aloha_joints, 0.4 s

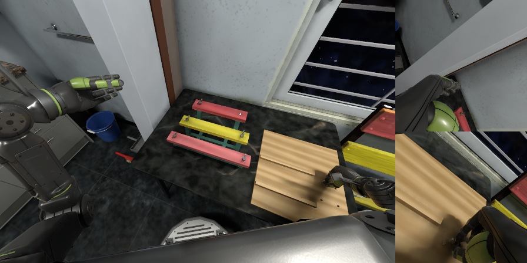R joints 32 100 -98 100 -24 -20 141, 234 -602 25, 0 0 -100, 84 -54 0, 3, tips 15 33 124, 16 58 126, 7 43 70, -9 40 62, -21 39 56. L joints 30 18 9 133 51 -92 101, 475 154 433, 36 -93 -11, -84 -37 40, 96, tips 15 12 123, 21 -106 124, 4 -106 125, -13 -107 122, -28 -104 102. Torso joints 450. Base. Head -8 52. Camera 95 -13 662, 61 -9 -79, -14 -99 0
[0.528, 0.310, 0.155, 2.314, 0.883, -1.603, 1.768, 1.00, 0.015, 0.012, 0.123, 0.021, -0.106, 0.124, 0.004, -0.106, 0.125, -0.013, -0.107, 0.122, -0.028, -0.104, 0.102, 0.555, 1.752, -1.706, 1.745, -0.426, -0.356, 2.468, 0.03, 0.015, 0.033, 0.124, 0.016, 0.058, 0.126, 0.007, 0.043, 0.070, -0.009, 0.040, 0.062, -0.021, 0.039, 0.056, 0.450, 0.000, 0.000, 0.000, -0.141, 0.908]

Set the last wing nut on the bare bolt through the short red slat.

[0.528, 0.310, 0.155, 2.314, 0.883, -1.603, 1.768, 1.00, 0.015, 0.012, 0.123, 0.021, -0.106, 0.124, 0.004, -0.106, 0.125, -0.013, -0.107, 0.122, -0.028, -0.104, 0.102, 0.552, 1.761, -1.700, 1.753, -0.418, -0.355, 2.460, 0.00, 0.016, 0.041, 0.122, 0.017, 0.050, 0.123, 0.007, 0.044, 0.066, -0.009, 0.040, 0.059, -0.021, 0.040, 0.053, 0.450, 0.000, 0.000, 0.000, -0.141, 0.907]
